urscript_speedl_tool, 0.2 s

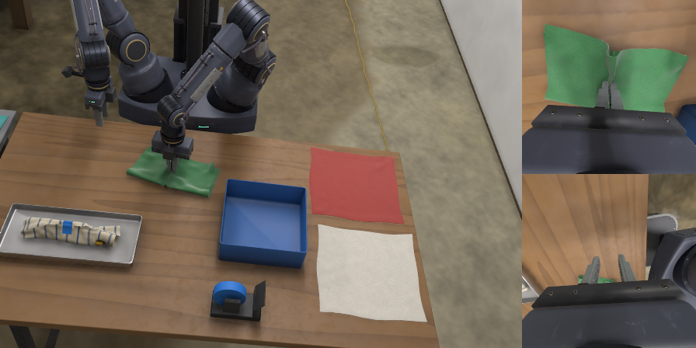R -336 1140 1245, 0 100 0, 12 0 99, 34. L -115 1221 1141, 0 100 0, 98 0 -19, 2. Base. Camera 1248, 9 73 68, 99 -12 0

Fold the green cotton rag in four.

speedl(in_tool([0.000, 0.000, 0.000, 0.00, 0.00, 0.00]), a=5) # right
rq_move(177) # right
speedl(in_tool([0.000, 0.000, -0.062, 0.00, 0.00, 0.00]), a=5) # left
rq_move(255) # left
set_base([0.000, 0.000, 0.00])
